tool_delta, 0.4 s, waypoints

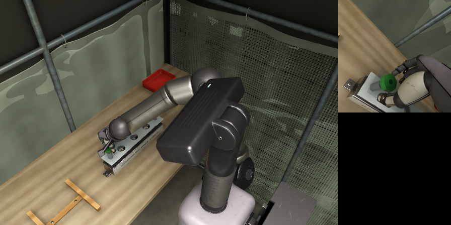R -225 847 670, 0 100 0, -68 0 73, 27, tips 13 12 105, 13 67 105, 5 36 62, -9 34 55. Base. Camera 977, -1 71 71, 100 1 0

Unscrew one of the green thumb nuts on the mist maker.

R501501499499501614500t500499500i500500500m500500499r500499499 B500500500
